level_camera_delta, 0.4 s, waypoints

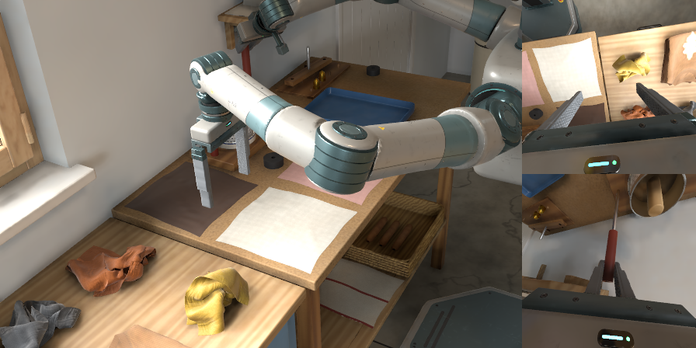R -100 706 1785, -38 62 69, -88 0 -48, 23. L -130 763 1157, 0 100 0, -53 0 -85, 128. Base. Camera 990, -4 54 84, 100 7 0

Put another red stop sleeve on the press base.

R500513500500500500492 L500500500500500500500 B500500500
